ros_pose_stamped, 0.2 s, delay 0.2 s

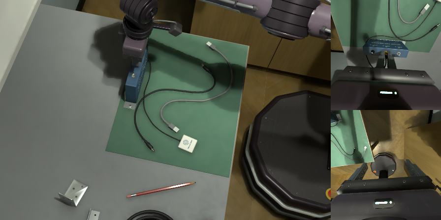R 503 -92 1051, 0 0 -100, 0 -100 0, 110. L 678 232 894, 2 1 -100, -6 100 1, 8. Camera 496 846 1834, 7 -46 -88, -96 -26 6
right_pose: {position: {x: 0.5033, y: -0.0918, z: 1.0512}, orientation: {x: 1.000, y: 0.000, z: -0.001, w: 0.001}}
right_gripper: {position: 0.1100}
left_pose: {position: {x: 0.6779, y: 0.2321, z: 0.8936}, orientation: {x: -0.029, y: 1.000, z: 0.003, w: 0.009}}
left_gripper: {position: 0.0076}

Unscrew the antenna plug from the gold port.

right_pose: {position: {x: 0.5032, y: -0.0913, z: 1.0519}, orientation: {x: 1.000, y: 0.000, z: 0.000, w: 0.000}}
left_pose: {position: {x: 0.6777, y: 0.2317, z: 0.8930}, orientation: {x: -0.116, y: 0.993, z: -0.002, w: 0.010}}
left_gripper: {position: 0.0226}
